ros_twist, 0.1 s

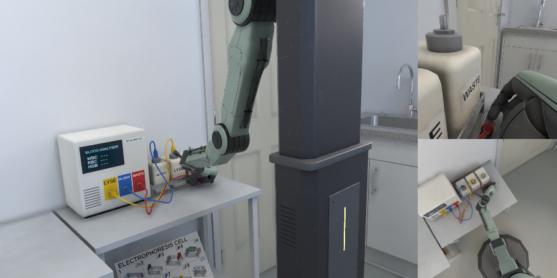R 677 -237 12, 55 -13 -82, -2 -99 14, 14, tips 23 33 128, 23 79 130, 8 53 81, -13 50 72. Base. Camera -609 738 550, 76 -62 -21, -64 -77 -5

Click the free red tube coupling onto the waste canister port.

twist: {linear: {x: -0.077, y: 0.006, z: 0.003}, angular: {x: -0.20, y: 0.41, z: 0.50}}
gripper: {position: 0.012}
thumb: {thumb_x: 0.000, thumb_y: 0.000, thumb_z: 0.000}
index: {index_x: 0.000, index_y: 0.000, index_z: 0.000}
middle: {middle_x: 0.000, middle_y: 0.000, middle_z: 0.000}
ring: {ring_x: 0.000, ring_y: 0.000, ring_z: 0.000}
cmd_vel: {linear: {x: 0.000, y: 0.000}, angular: {z: 0.00}}
